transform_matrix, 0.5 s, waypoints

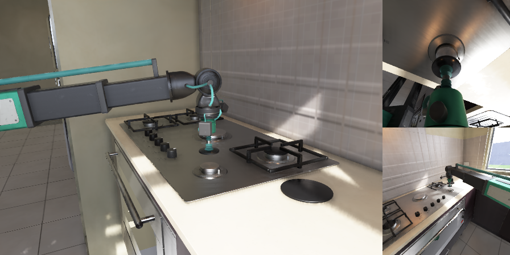R 406 -689 69, 0 0 -100, 5 -100 0, 0. Camera -312 -927 336, 90 36 -25, 36 -93 -4
matrix: 0.999 0.046 0.001 0.406 0.046 -0.999 -0.002 -0.689 0.001 0.002 -1.000 0.069; gripper: 0.000

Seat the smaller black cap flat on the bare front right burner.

matrix: 0.999 0.045 0.003 0.407 0.045 -0.999 -0.001 -0.688 0.003 0.001 -1.000 0.054
